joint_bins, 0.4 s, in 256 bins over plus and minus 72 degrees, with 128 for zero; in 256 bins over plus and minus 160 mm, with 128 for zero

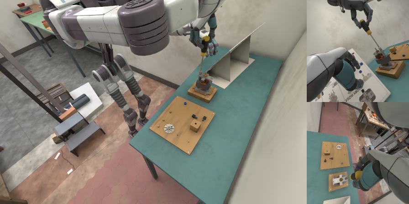R joints 115 3 -88 93 111 -110 -139, 536 188 1147, 15 20 -97, -60 -76 -25, 27, tips 22 34 154, 34 81 155, 9 81 154. L joints -13 38 30 126 94 -40 -48, 498 394 958, 53 -31 -79, -67 41 -61, 40, tips 21 -28 153, 30 -88 154, 6 -89 154. Torso joints 507. Base. Camera 802 -479 1524, -48 45 -76, 78 62 -12

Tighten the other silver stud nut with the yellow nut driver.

130 131 125 125 139 143 168 20 130 144 122 127 121 125 128 120 124 128 128 128 128 128 128 128 86 128 128 128 128 128 128 128 128 128 128 128 128 128
